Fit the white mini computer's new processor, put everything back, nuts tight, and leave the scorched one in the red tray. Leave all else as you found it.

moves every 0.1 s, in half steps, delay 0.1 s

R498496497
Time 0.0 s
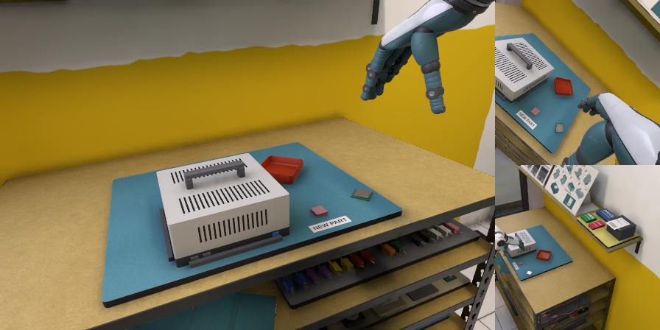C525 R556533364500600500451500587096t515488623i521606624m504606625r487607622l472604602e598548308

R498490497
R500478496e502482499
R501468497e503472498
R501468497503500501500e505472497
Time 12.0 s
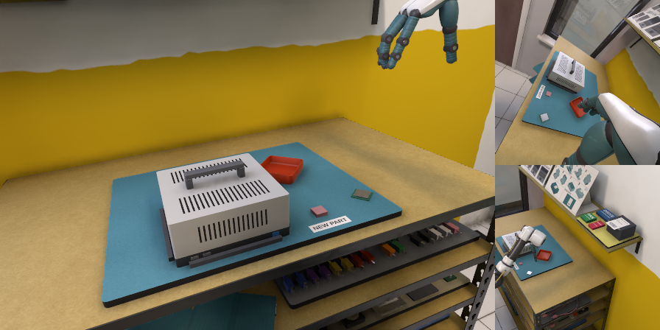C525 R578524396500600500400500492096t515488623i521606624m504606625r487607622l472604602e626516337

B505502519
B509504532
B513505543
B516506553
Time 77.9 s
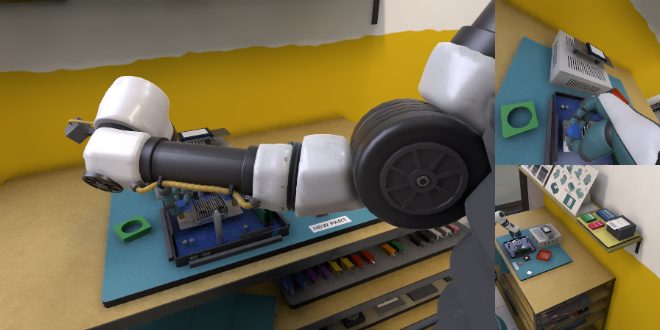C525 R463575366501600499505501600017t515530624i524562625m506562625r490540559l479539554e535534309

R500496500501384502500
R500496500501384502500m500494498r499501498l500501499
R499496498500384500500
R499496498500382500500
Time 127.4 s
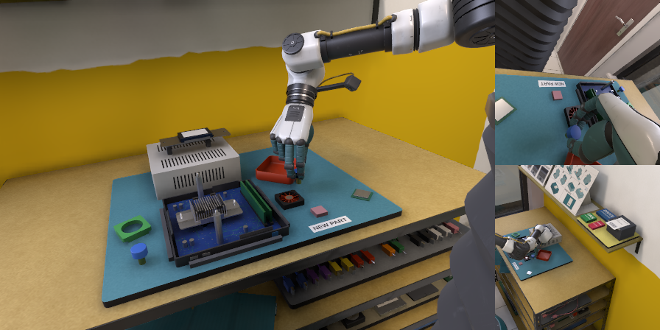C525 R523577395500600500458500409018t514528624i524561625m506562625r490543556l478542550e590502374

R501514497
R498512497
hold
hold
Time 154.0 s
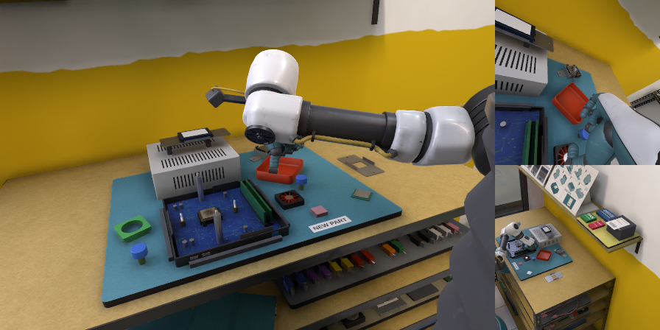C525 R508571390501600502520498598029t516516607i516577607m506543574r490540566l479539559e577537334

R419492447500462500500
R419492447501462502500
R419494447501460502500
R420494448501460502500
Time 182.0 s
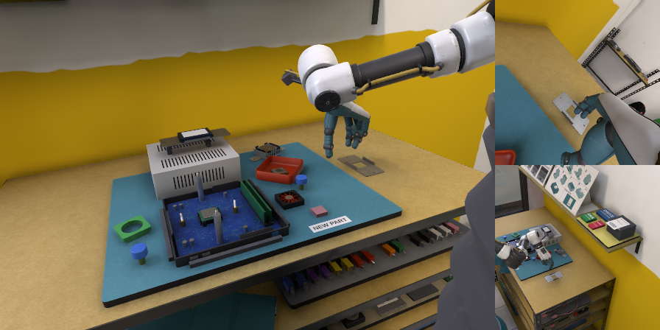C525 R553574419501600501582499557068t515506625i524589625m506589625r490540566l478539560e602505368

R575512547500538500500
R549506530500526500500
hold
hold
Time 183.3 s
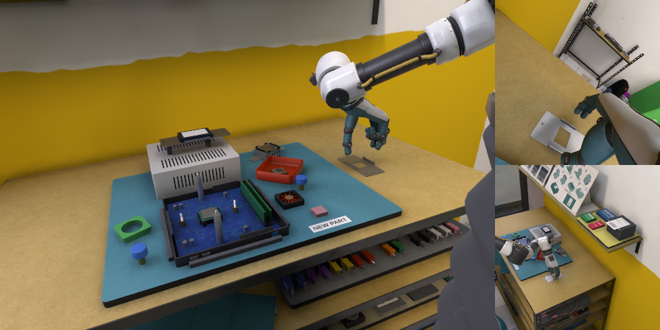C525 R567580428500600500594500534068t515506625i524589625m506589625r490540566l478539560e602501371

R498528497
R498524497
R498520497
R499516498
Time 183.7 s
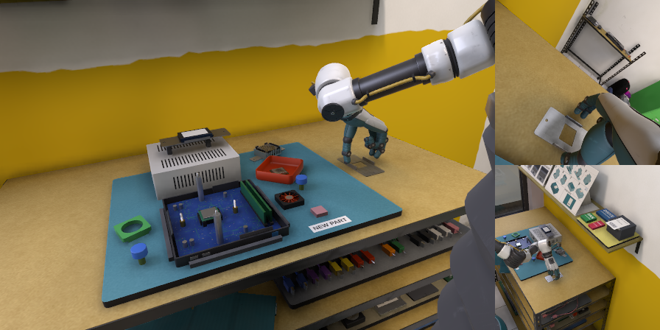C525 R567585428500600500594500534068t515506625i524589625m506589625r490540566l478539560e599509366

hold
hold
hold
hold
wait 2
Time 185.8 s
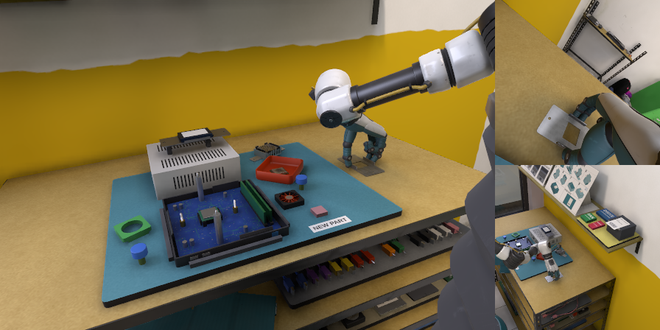C525 R567588428500600500594499534053t515512624i524580625m506580625r490540565l479539558e598511365

Rt501518498i500490500m500490499r500500497l501501497
Ri500490499r500500497
Rr500500497l500500498
Rr500500497l500500498
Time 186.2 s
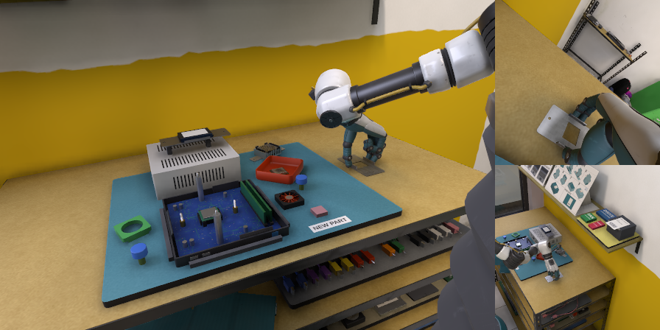C525 R567588428500600500594499534052t515512624i524579625m506579626r490540561l479540554e598511365

R499494498
R499488498
R499480498i499491499r500501498l500501499
R499474498
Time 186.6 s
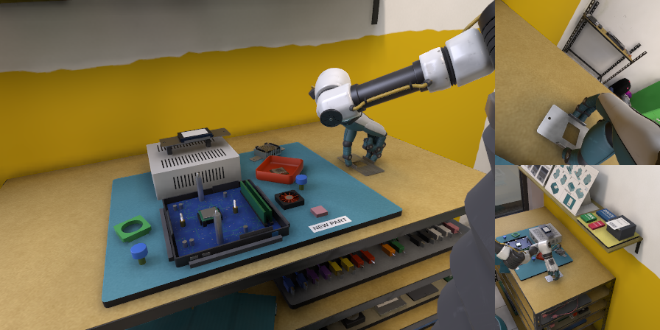C525 R567587428500600500594500534052t515512624i524579625m506579626r490540558l479540553e598511365

R497472495500498500500
R480466484498490501500r499501499l500501499
R461460471498480501500
R438462459500470500500
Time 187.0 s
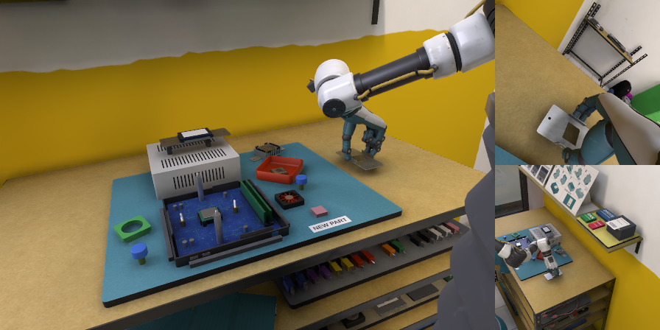C525 R565582426500600500592500538052t515512624i524579625m506579626r490541557l478541551e601506368

R424466451500464500500r500502499
R418472445500460500500
R417472446500458500500
R414478445500458500500
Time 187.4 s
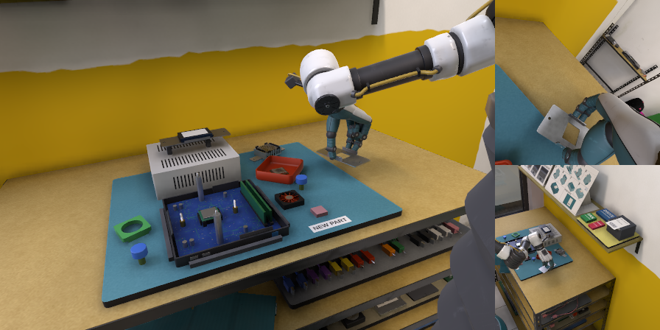C525 R551576417500600500580500560052t515512624i524579625m506579626r490543556l478542551e601508366

R415484447500460500500
R414490445500460500500
R417492446500460500500
R417492446500460500500
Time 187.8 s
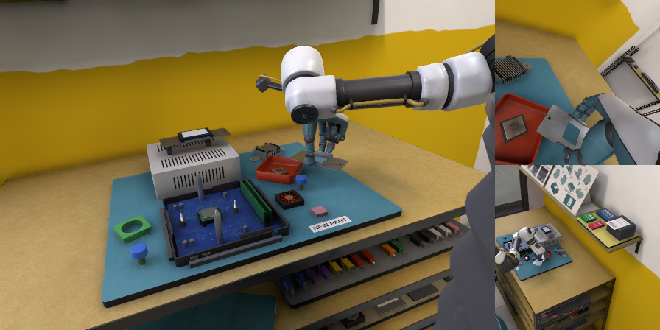C525 R534573407500600500560500580052t515512624i524579625m506579626r490543556l478542551e594522356

R417492446500460500500
R418494445500460500500
R418494445501458502500
R419494447501458502500
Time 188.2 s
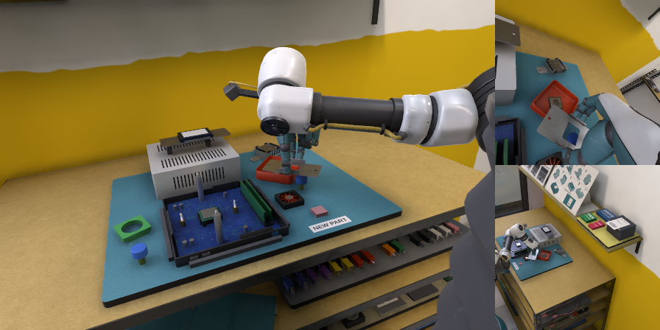C525 R517572396501600500536500593052t515512624i524579625m506579626r490543556l478542551e583533342

R417492446500460500500
R417492446500460500500
R417492446500460500500
R419492447501460502500
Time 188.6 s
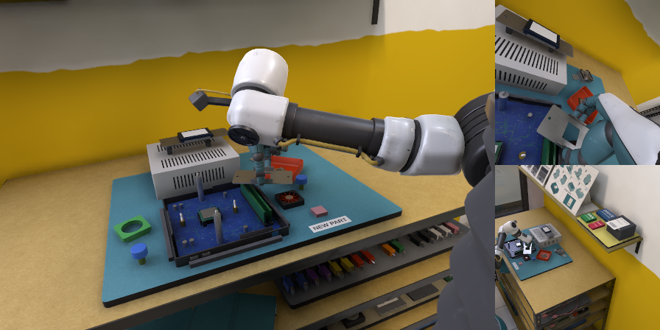C525 R501571386501600500508500600052t515512624i524579625m506579626r490543556l478542551e572539330

R418492445501460502500
R417492446500458500500
R419494447500460500500
R434504457500468500500
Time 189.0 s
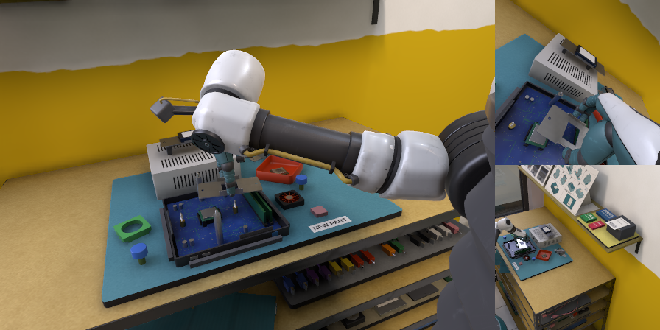C525 R484570376501600500480500598052t515512624i524579625m506579626r490543556l478542551e561541319

R451514466499476503500
R474520482499486503500
R493518492
R501510497500500500500
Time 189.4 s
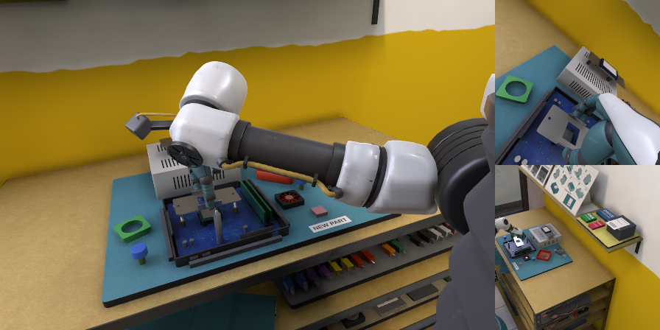C525 R475574370500600500466500594052t515512624i524579625m506579626r490543556l478542551e555540313

hold
hold
hold
R502502499
R502508499
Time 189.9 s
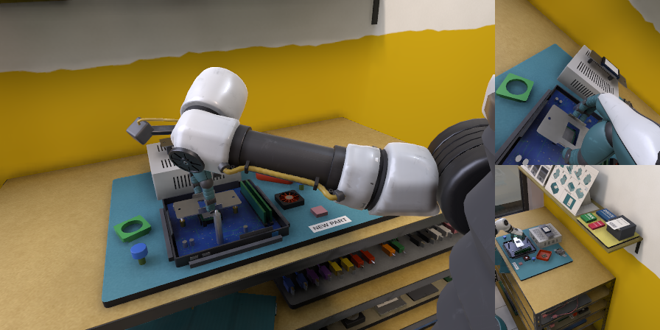C525 R475575370500600500466500594052t515512624i524579625m506579626r490543556l478542551e555541313

R502512499
R501512497
R501512497
R501512497
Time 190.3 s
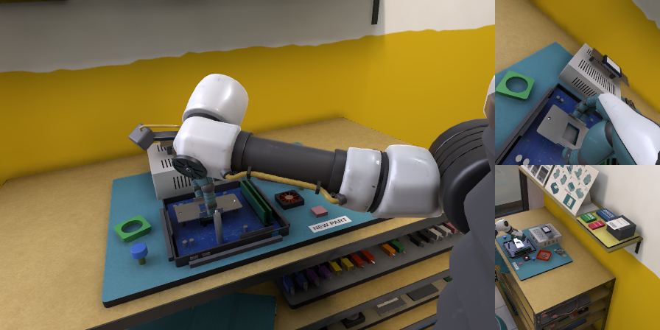C525 R476577370500600500466500594052t515512624i524579625m506579626r490543556l478542551e556541313

R499510498
R499508498
hold
R502498499
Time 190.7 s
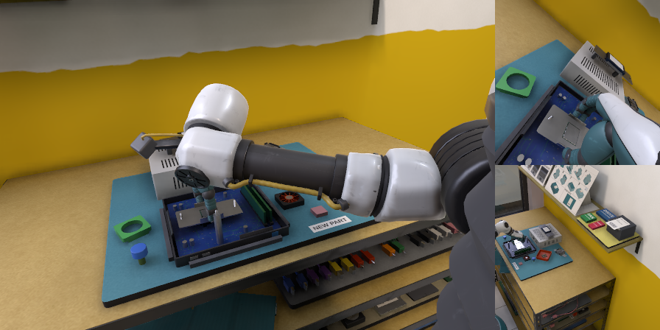C525 R476580370500600500466500594052t515512624i524579625m506579626r490543556l478542551e556541313

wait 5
R501498497
hold
hold
Rt501510499i500496500m500495499
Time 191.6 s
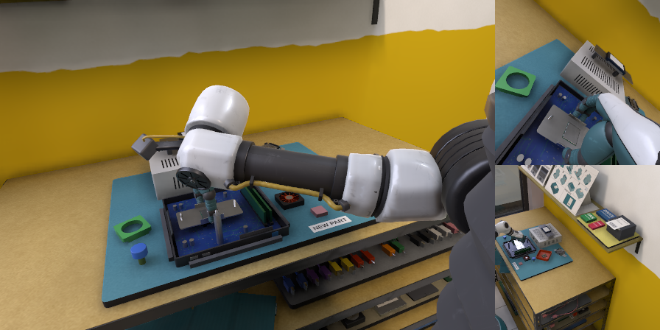C525 R476581370500600500466500594052t515512624i524579625m506579626r490543556l478542551e556541313

Rt501500500i500499500m500499500
Rt500498500i500502500m500502500
Rt500496500i500504500m500504500
Rt500493500i500509500m500510500r500499502l500499501
Ri500507500m500508500r500497503l501497503
Rt499497500m500504500r500499505l501498505
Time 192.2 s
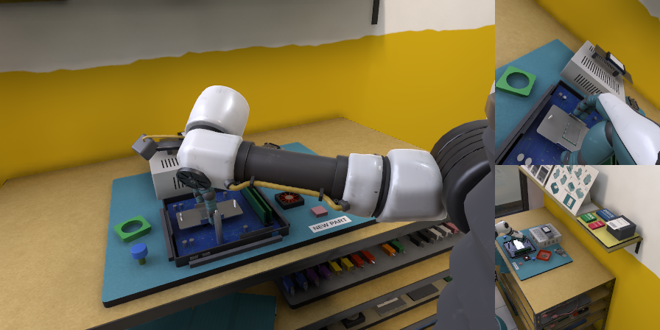C525 R476581370500600500466500594066t516506624i524586626m507587626r490542557l478541552e556541313

Rt499500500r500499503
Rr500500502l500500502
Rt500501500r500500503l500500502
Rr500501504
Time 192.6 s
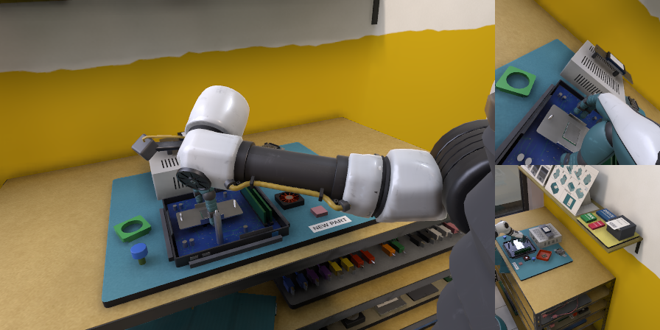C525 R476581370500600500466500594069t515504624i524588625m507589626r490541561l478539556e556541313

hold
Rr500500502l501500502
R501494497
R501474497r500499501l500500502
R502452499l500500501
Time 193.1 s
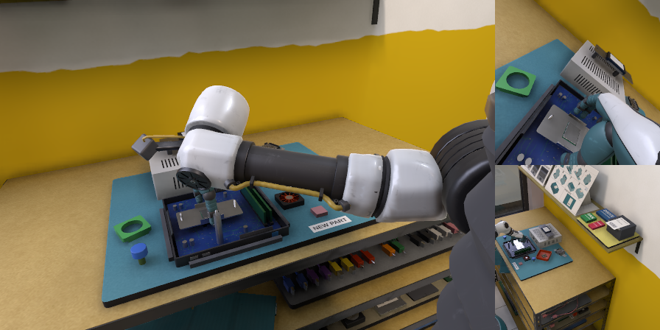C525 R476580370500600500466500594069t515505624i524588625m507589626r490541565l479539559e556541313

R503434505500498500500
R507432517
R516438541500494500500
R528446567500492500500
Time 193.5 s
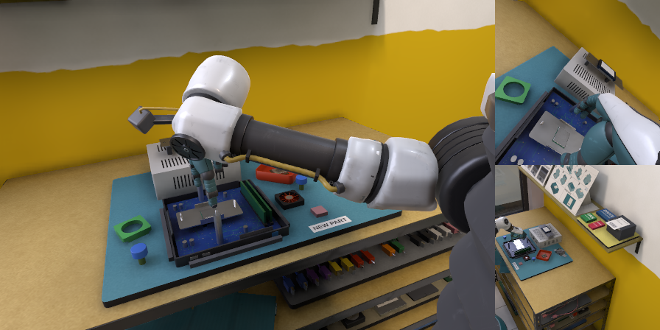C525 R476570372500600500465500594068t515505624i524588625m507589626r490541566l479539560e556540315

R536462585500490500500
R541478594500488500500
R543488600500486500500
R542488598500488500500
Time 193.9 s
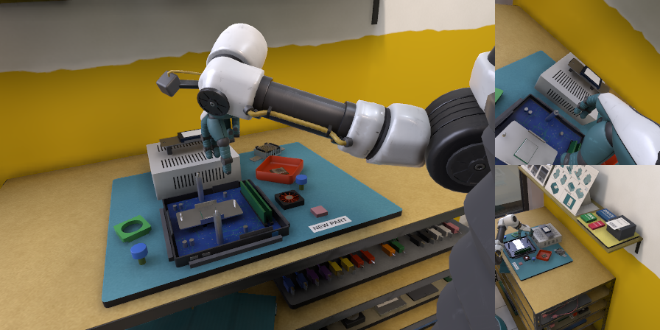C525 R483563387500600500459500591068t515505624i524588625m507589626r490541566l479539560e564537334

R542488598502488499500
R542488598502488499500
R541494597501488502500
R542500598501488502500
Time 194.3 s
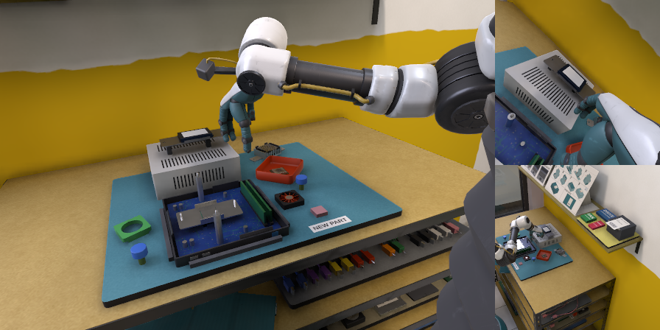C525 R491561407501600500451500587068t515505624i524588625m507589626r490541566l479539560e576526354

R540516595500488500500
R539528593500488500500
R539538590500490500500
R538540589503490501500
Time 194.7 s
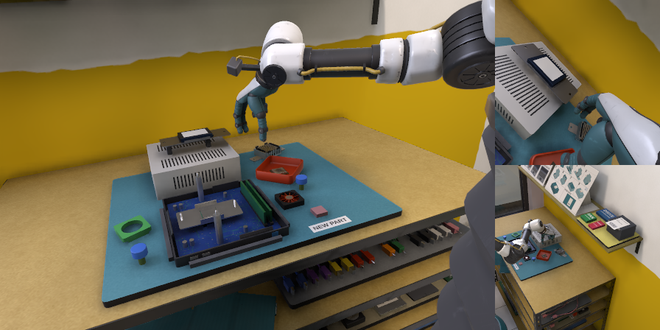C525 R500564427500600499444501583068t515505624i524588625m507589626r490541566l479539560e583515366

R538542591503490501500
R534540584503490501500
R522524552
R510508517502496499500
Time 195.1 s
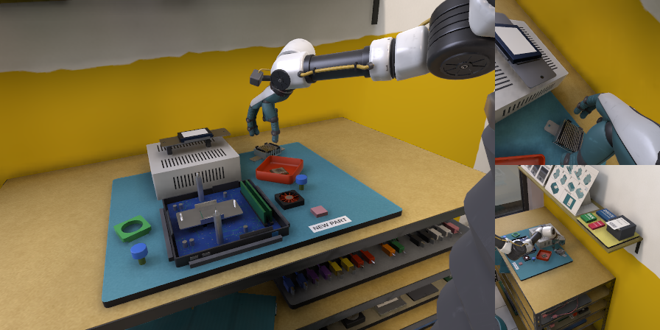C525 R507573445500600500438500579068t515505624i524588625m507589626r490541566l479539560e578512369

hold
R500496496500500500500
hold
hold
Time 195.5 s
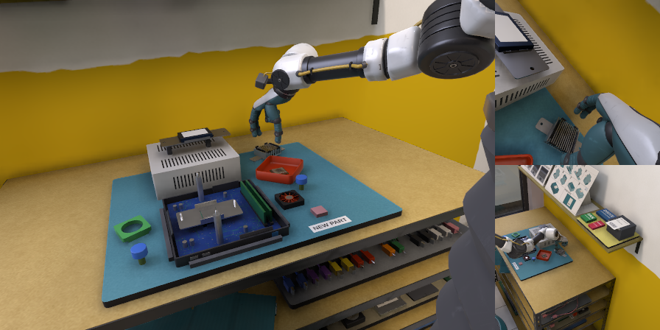C525 R508574448500600500437500578068t515505624i524588625m507589626r490541566l479539560e576512369

R498510497t500503500i500499500m500499499
R498522497t500508500i499496500m500496499r500500499l500500499
R500532496t500503500i500498500m500498500r500499500l501500500
R500530496t500509500i500495500m500495500r500500498l500500498
